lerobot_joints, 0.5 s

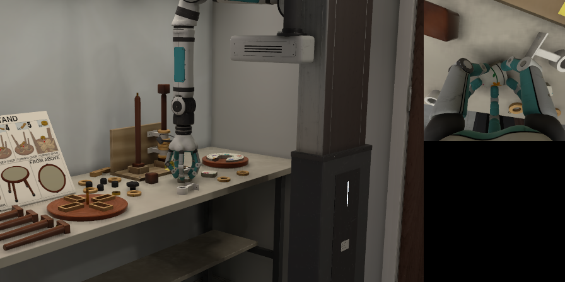R joints -29 75 105 19 0 133, 403 193 776, 0 0 -100, -55 -84 0, 45, tips 0 -28 146, 31 -10 146, 20 27 146, -17 25 146, -33 -11 146. Torso joints 912. Camera -1083 1571 1260, 69 -70 -17, -71 -70 1
{"j1.pos": -29.2, "j2.pos": 75.1, "j3.pos": 104.7, "j4.pos": 19.3, "j5.pos": 0.2, "j6.pos": 133.1, "grip.pos": 28, "thumb_x.pos": 0.0, "thumb_y.pos": -27.5, "thumb_z.pos": 146.2, "index_x.pos": 31.0, "index_y.pos": -10.0, "index_z.pos": 145.7, "middle_x.pos": 20.0, "middle_y.pos": 26.9, "middle_z.pos": 146.3, "ring_x.pos": -17.3, "ring_y.pos": 24.5, "ring_z.pos": 146.3, "little_x.pos": -32.9, "little_y.pos": -10.8, "little_z.pos": 146.3, "t1.pos": 912.4}

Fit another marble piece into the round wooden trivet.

{"j1.pos": -29.2, "j2.pos": 73.9, "j3.pos": 105.9, "j4.pos": 19.3, "j5.pos": 0.2, "j6.pos": 133.0, "grip.pos": 16, "thumb_x.pos": 0.0, "thumb_y.pos": -17.7, "thumb_z.pos": 141.6, "index_x.pos": 17.1, "index_y.pos": -5.5, "index_z.pos": 140.8, "middle_x.pos": 10.3, "middle_y.pos": 14.2, "middle_z.pos": 140.0, "ring_x.pos": -8.4, "ring_y.pos": 11.6, "ring_z.pos": 139.6, "little_x.pos": -17.9, "little_y.pos": -6.3, "little_z.pos": 140.5, "t1.pos": 912.3}
